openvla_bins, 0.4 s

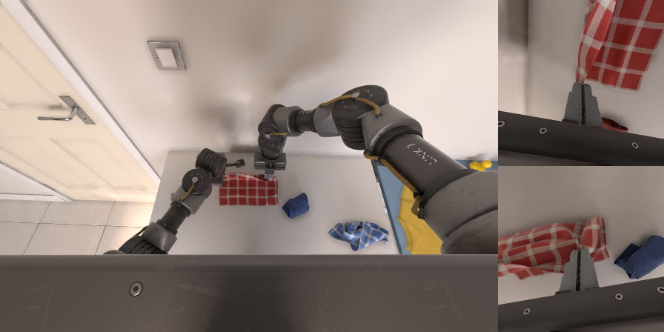R 73 36 854, -1 55 83, 100 4 -2, 2. L -109 34 855, 2 21 98, -4 98 -20, 2. Base. Head 0 60. Camera 1620, 0 -50 -87

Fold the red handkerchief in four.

128 145 130 136 127 125 0 129 147 129 147 128 123 0 128 128 128 128 128
